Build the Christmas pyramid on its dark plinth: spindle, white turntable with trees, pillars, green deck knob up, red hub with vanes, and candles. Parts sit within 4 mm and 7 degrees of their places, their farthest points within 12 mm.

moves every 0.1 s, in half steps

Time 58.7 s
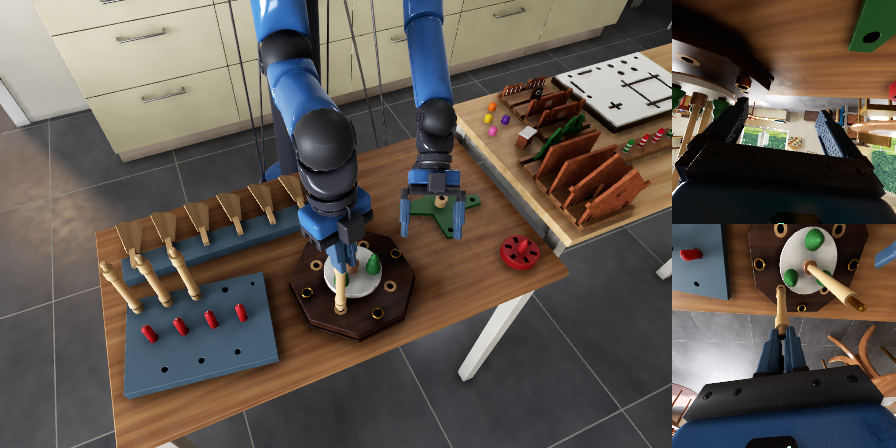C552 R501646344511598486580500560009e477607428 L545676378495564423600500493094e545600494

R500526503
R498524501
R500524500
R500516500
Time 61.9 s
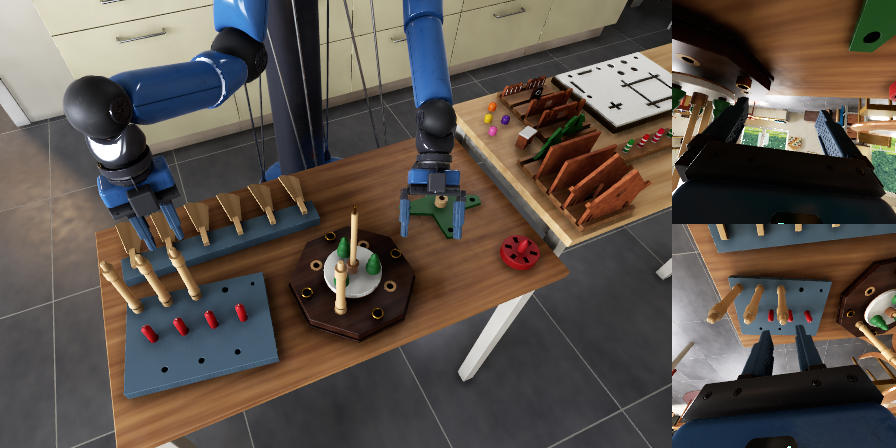C552 R429641354508598484589500545033e456608433 L545676378495564423600500493094e545600494

hold
R500500500
hold
R500502500
R502514499
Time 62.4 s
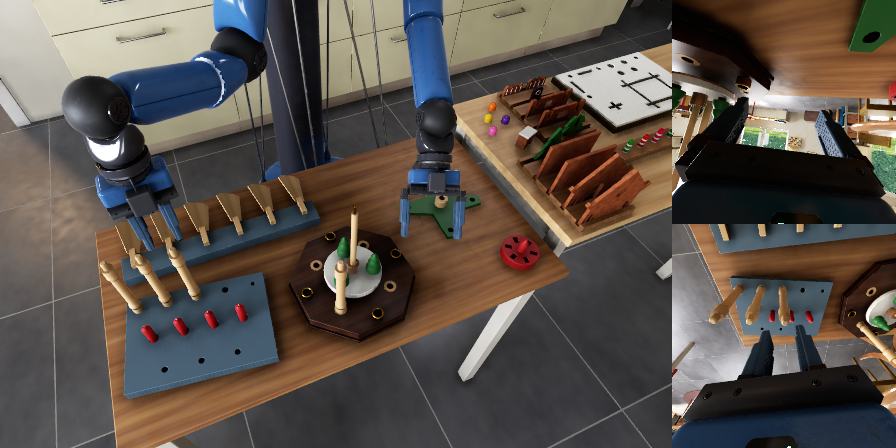C552 R429641354508598484589500545033e455608433 L545676378495564423600500493094e545600494

R506528498
R507536496
R506536495
R505532496
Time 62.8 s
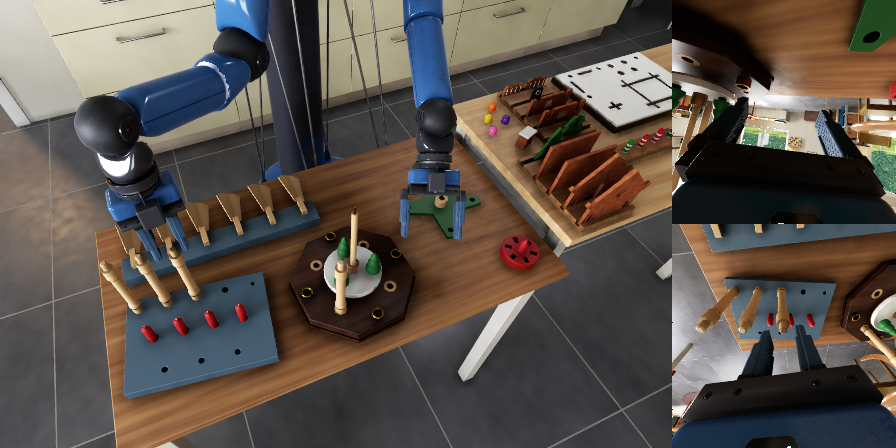C552 R430648353508598484589500545033e456609434 L545676378495564423600500493094e545600494

R503526497
R502514499
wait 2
R500498500500500500467
hold
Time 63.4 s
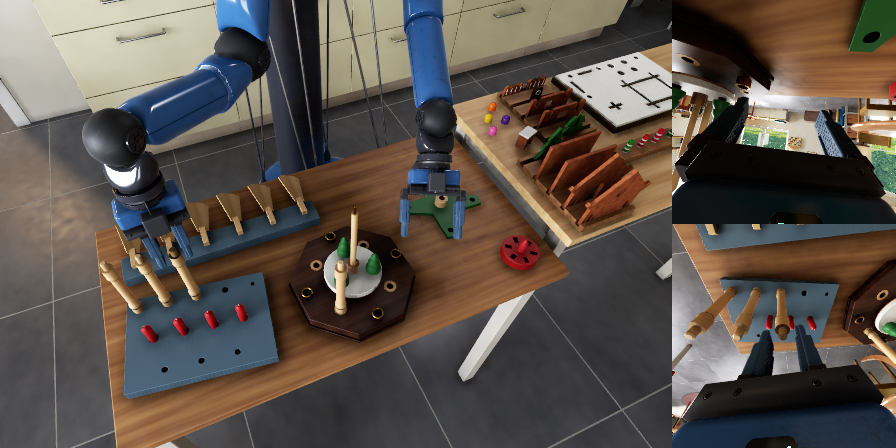C552 R431652353508598484589500545033e457609434 L545676378495564423600500493094e545600494

R500500500
hold
hold
hold
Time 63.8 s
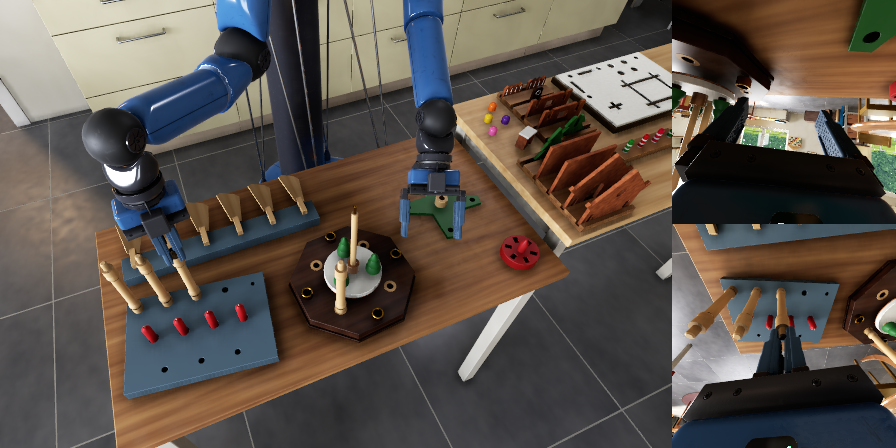C552 R431651353508598484589500545009e457609434 L545676378495564423600500493094e545600494

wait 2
R500500500
R500494500
R500486500
R500474500
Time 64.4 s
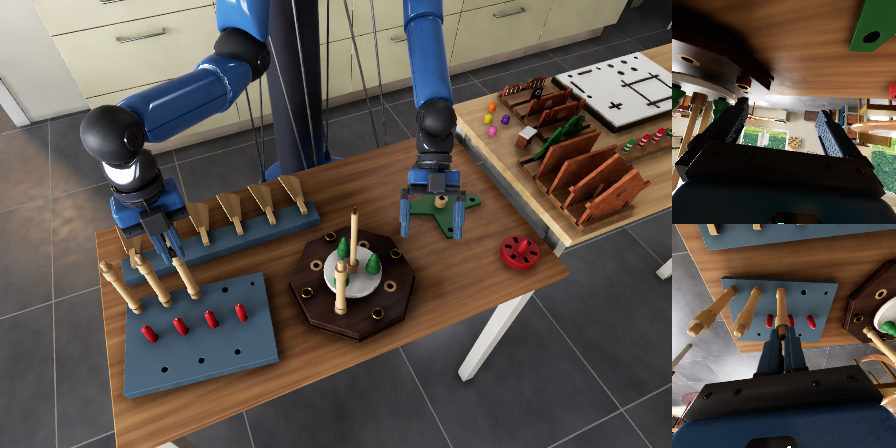C552 R431650353508598484589500545009e457609434 L545676378495564423600500493094e545600494

R500464500
R505454496500502500500
R514448488500506500500
R530450477499512498500
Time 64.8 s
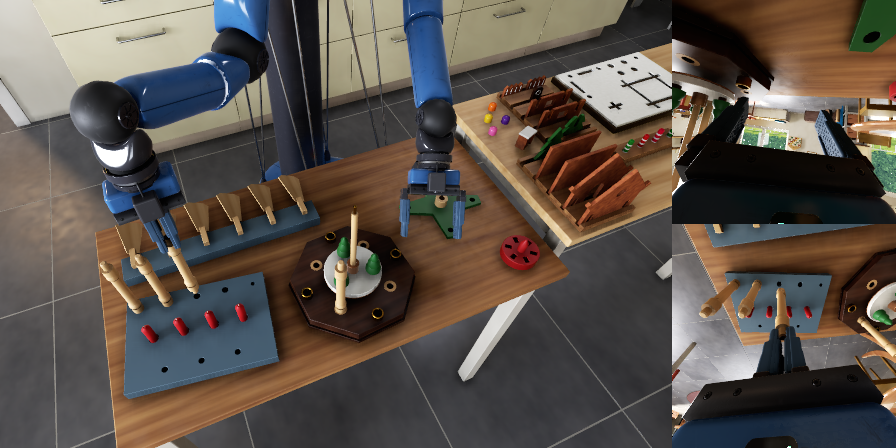C552 R433639351507598484591500542009e456608432 L545676378495564423600500493094e545600494

R548456466499516498500
R568458459497514500500
R580462457496512498500
R586468459497508497500
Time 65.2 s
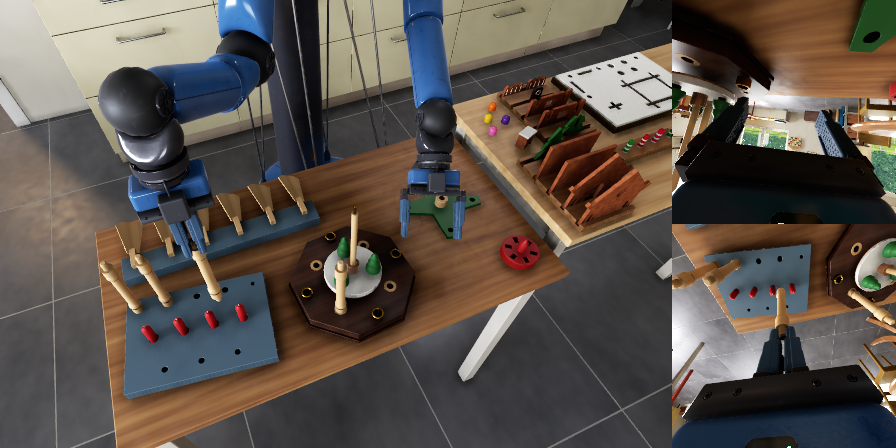C552 R448631342506598481595500532009e460606426 L545676378495564423600500494094e545600494

R591474461
R593482464497498500500
R594488468496494498500
R597492471497490497500
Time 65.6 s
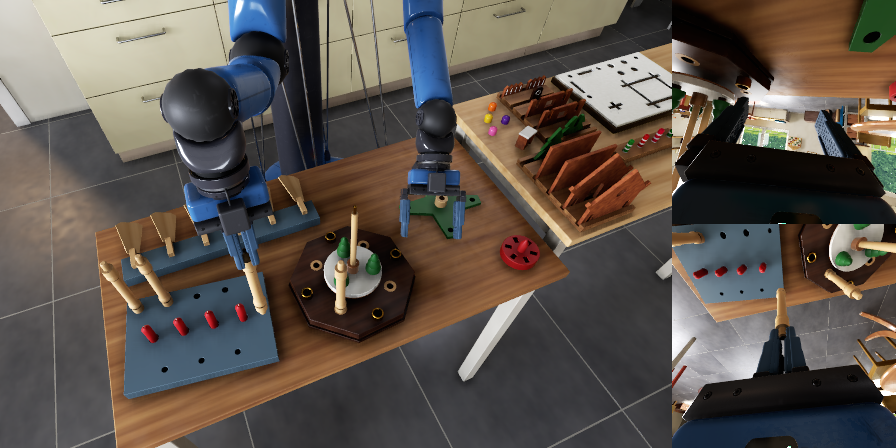C552 R469627334508598480594500535009e467603420 L545676378495564423600500494094e545600494

R598496476499486498500
R600502484500484500500
R598506494500486500500
R597512508500486500500
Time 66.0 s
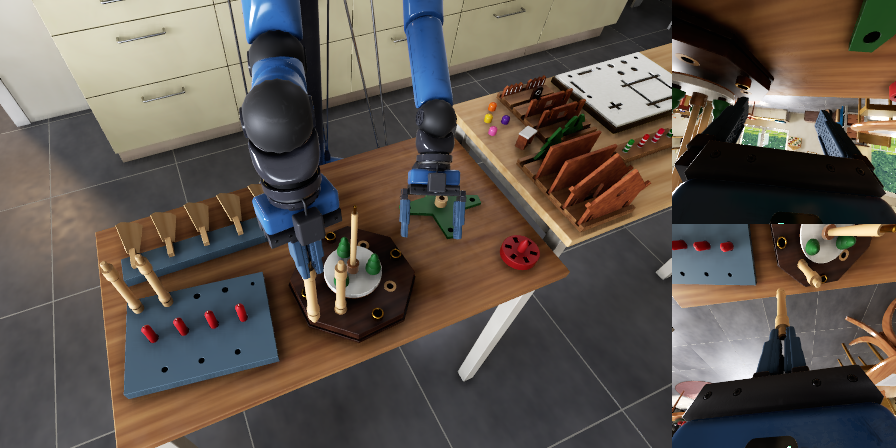C552 R491628331510598481589500545009e475601416 L545676378495564423600500494094e545600494

R596516520500484500500
R591524535502486499500
R585528546503488500500
R575530556503488500500
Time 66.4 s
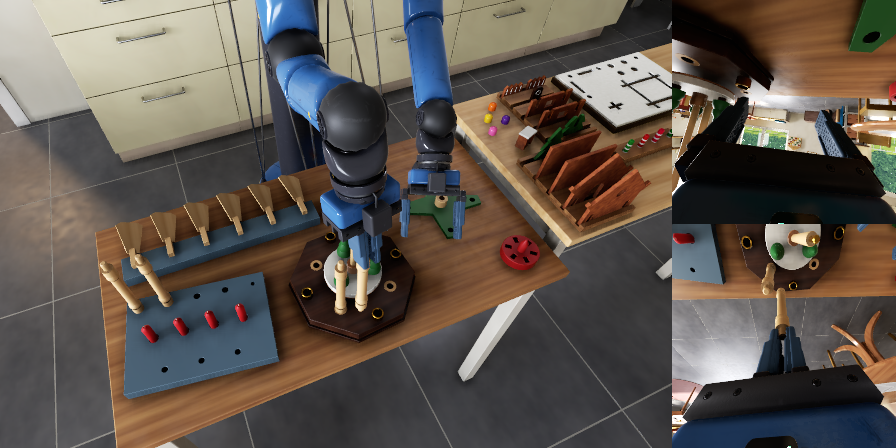C552 R511634340511598483584500554009e482603421 L545676378495564423600500494094e545600494

R569532562503490500500
R559534562501492502500
R548530559501492502500
R534522548503494500500
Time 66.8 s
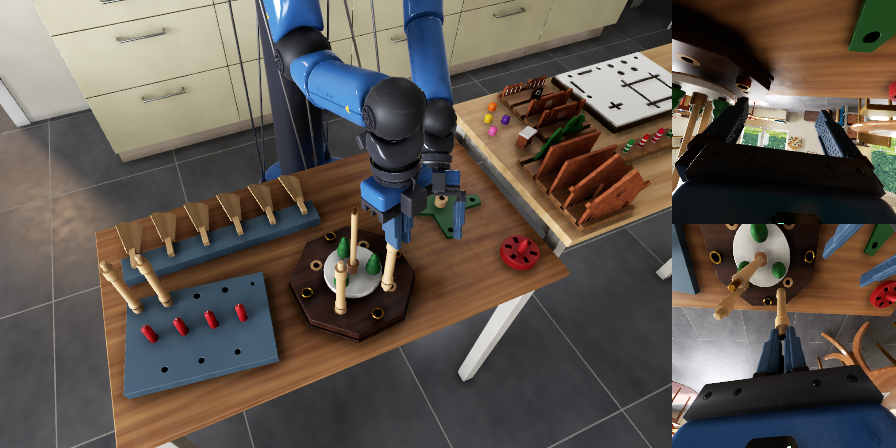C552 R524641353511598485581500559009e485607430 L545676378495564423600500494094e545600494

R521514530
R510508515
hold
hold
hold
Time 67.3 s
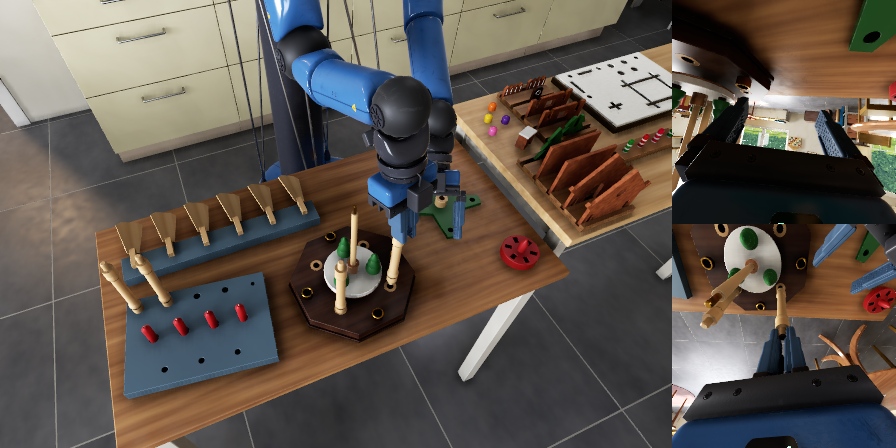C552 R526643356511598486580500559009e485608433 L545676378495564423600500493094e545600494

R498510501
R498522501
R500526500
R500524500498498501500
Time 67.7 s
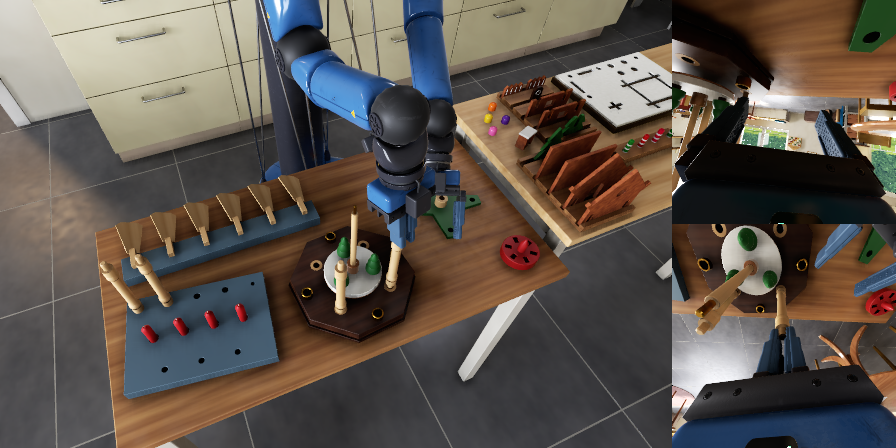C552 R525646356511598486580500559009e484608434 L545676378495564423600500493094e545600494

R498524501
R498524501500500500500
R500516500
hold
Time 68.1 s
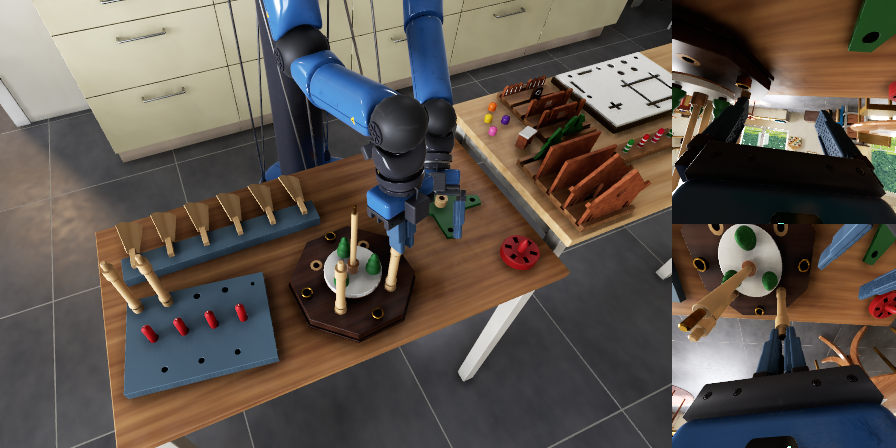C552 R526650356511598485580500560009e484608434 L545675378495564423600500493094e545600494

hold
hold
R500504500
R500498500500500500514
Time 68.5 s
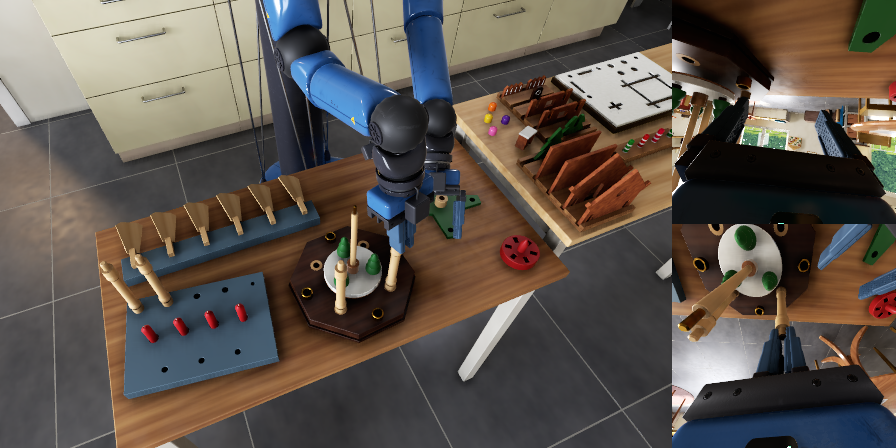C552 R526650356511598485580500560009e484608434 L545676378495564423600500493094e545600494

hold
hold
hold
R498494501
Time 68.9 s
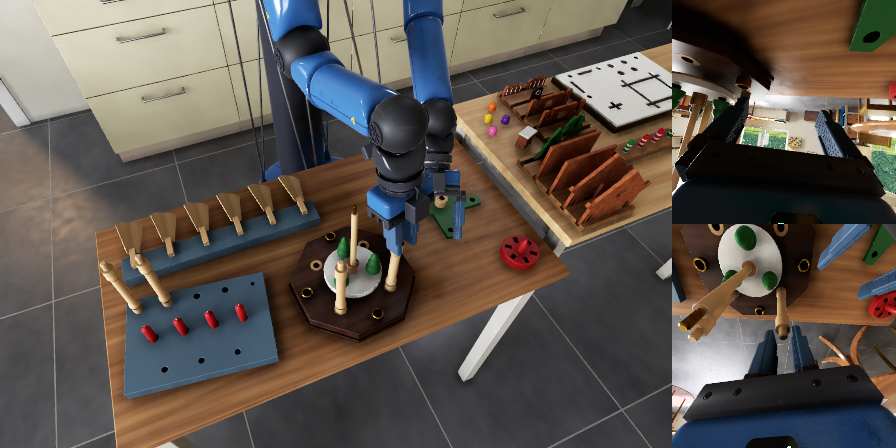C552 R525649356511598485580500560023e484608434 L545676378495564423600500493094e545600494

R495476504
R491456505500502500510
R483448499499504498500
R471448494495506497500
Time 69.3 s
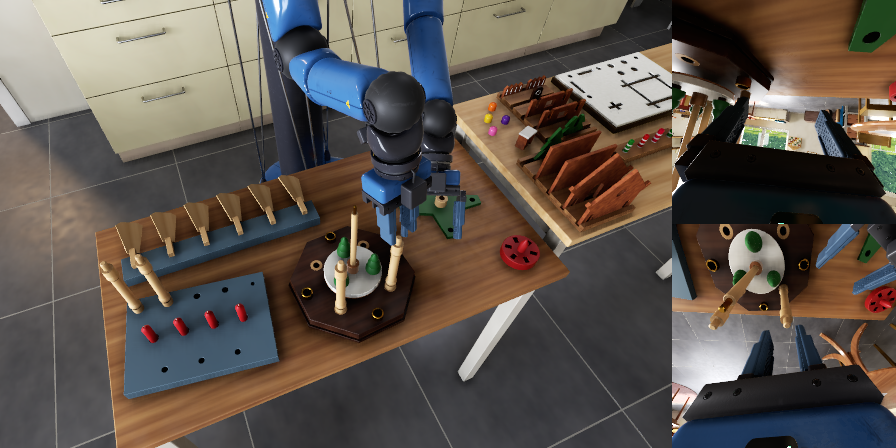C552 R523640356512598484581500558033e484608434 L545676378495564423600500493094e545600494

R448454486493508495500
R428460481492510494500
R412470481492508494500
R399480484493504495500
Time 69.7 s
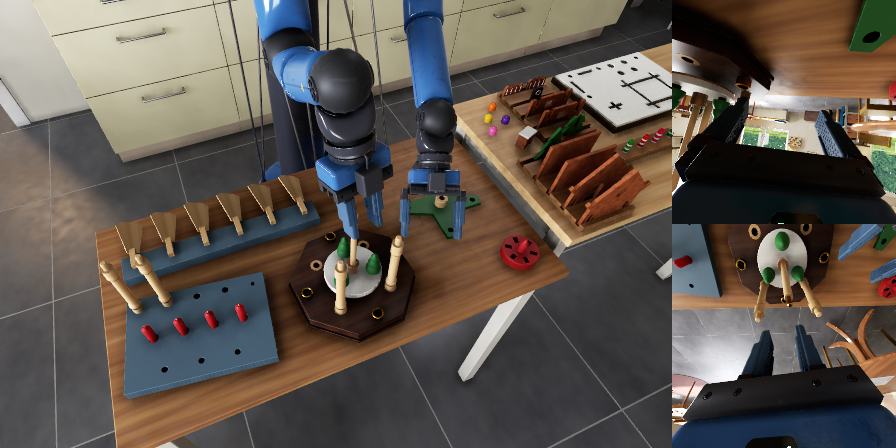C552 R506632352515596477585499553033e478609435 L545676378495564423600500493094e545600494

R393488487493500498500
R393496493495496497500
R393502495496494498500
R394506497497492500500
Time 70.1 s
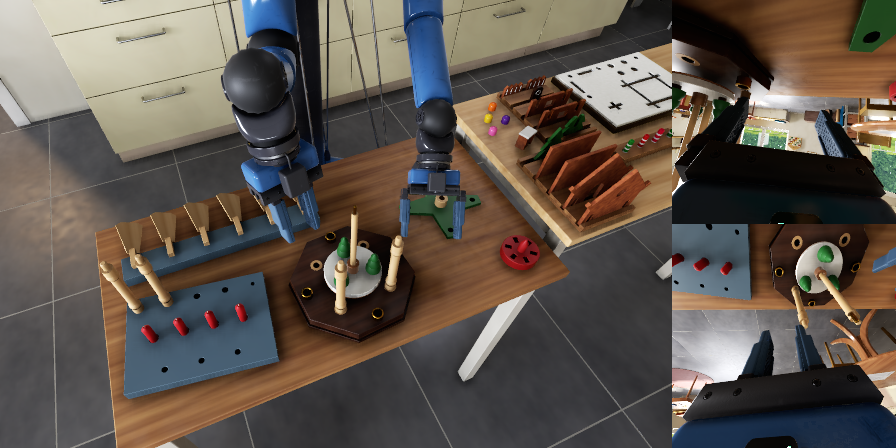C552 R482632350518595474583500556033e471611437 L545676378495564423600500493094e545600494

R394510500497492500500
R394512500499494498500
R392512501499496498500
R392512501497496500500
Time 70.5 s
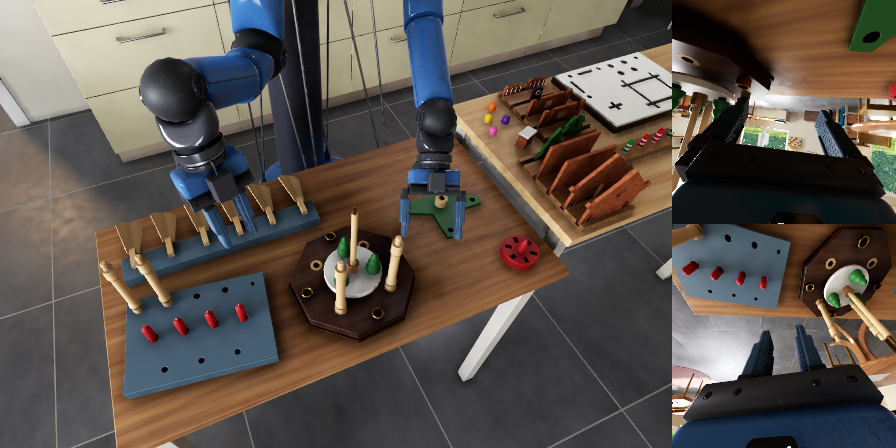C552 R458634350521594474580499560033e464610437 L545676378495564423600500493094e545600494

R394512502
R395512504
R393514505500500500500
R393516505
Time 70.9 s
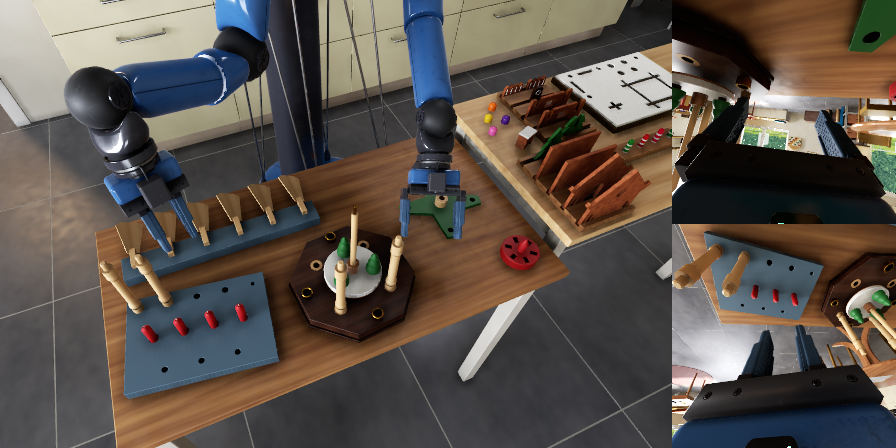C552 R434637351522594473579499561033e456609435 L545676378495564423600500493094e545600494

R400516504
R412514505498502501500
R433510505
R454506502501502502500
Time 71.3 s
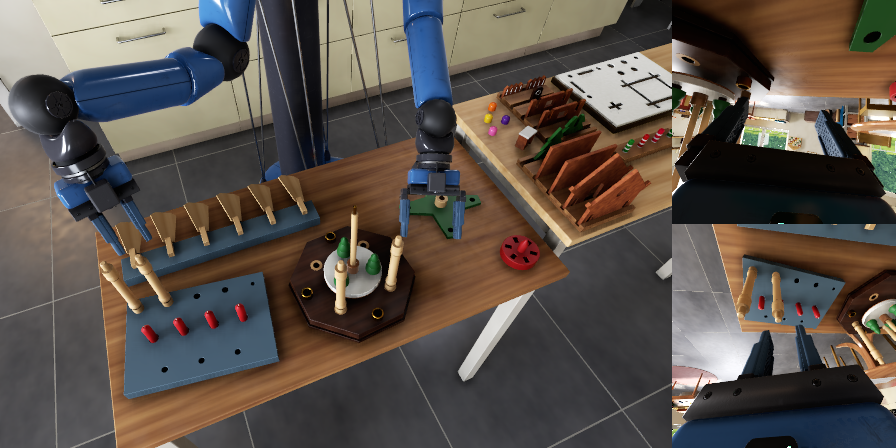C552 R416640352521594473580499561033e448606432 L545676378495564423600500493094e545600494

R477502501501502502500
hold
hold
hold
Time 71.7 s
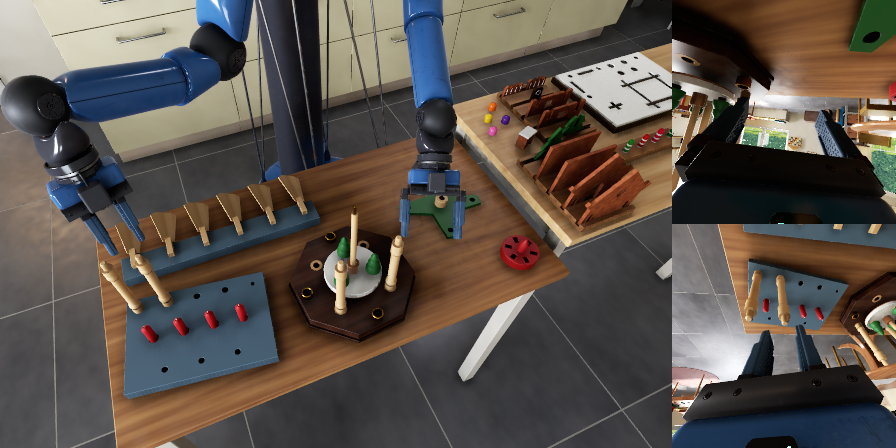C552 R415641352521594473580500560033e447606432 L545676378495564423600500493094e545600494

hold
hold
R503512497
R509528495
R510536494
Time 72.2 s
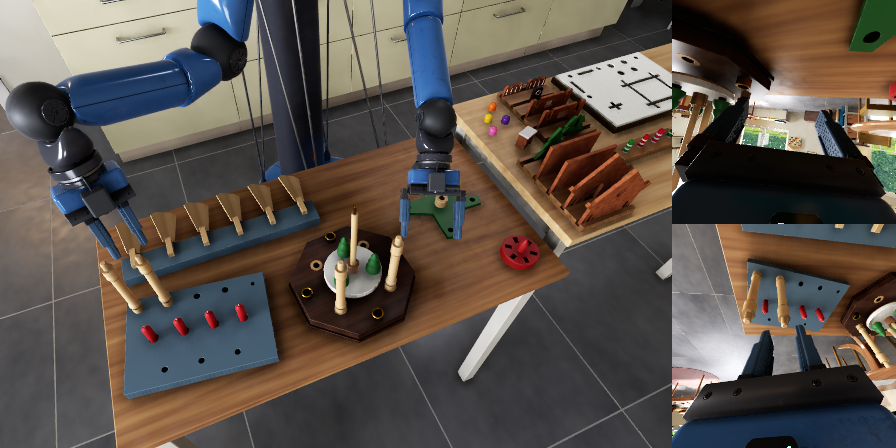C552 R416644352521594473580500560033e448606432 L545676378495564423600500493094e545600494

R511534491
R508530491
R505524493
R503512497
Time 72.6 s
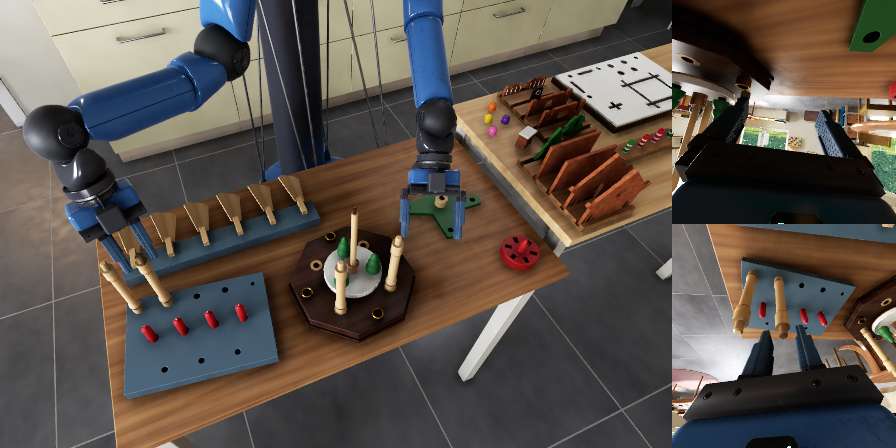C552 R417651350521594473580499560033e449606432 L545676378495564423600500493094e545600494

hold
hold
R498500501500500500467
hold
hold
